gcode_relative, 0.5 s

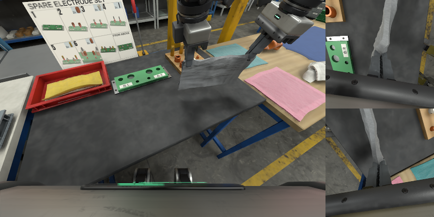R 471 -293 1006, 10 15 -98, 98 15 12, 2. L 435 -82 1006, 14 -13 -98, -98 -15 -12, 2. Base. Head 0 55. Camera 112 0 1204, 57 0 -82, 0 -100 0

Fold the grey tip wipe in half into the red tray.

T1 G91 G1 X-59.0 Y59.0 Z9.7 A0.5 B-4.6 C-12.6 S1.3
T2 G91 G1 X-12.8 Y60.7 Z9.2 A0.3 B-5.2 C-12.5 S1.4
